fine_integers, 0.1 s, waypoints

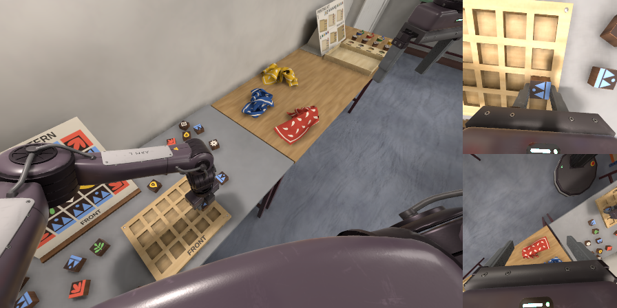R 395 -502 1282, 0 0 -100, 0 100 0, 110. L 406 0 838, 2 7 -100, 50 -87 -6, 39. Base. Camera 125 -25 1515, 56 -16 -81, -28 -96 0
39486,-50151,128211,-11,-31399,-50,11000,40588,13,83824,-29702,-7908,-566,3881,0,0,0

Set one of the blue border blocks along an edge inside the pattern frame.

39556,-49947,128287,-8,-31405,-19,11000,40677,281,83462,-30269,-8045,-106,4181,-25,35,3
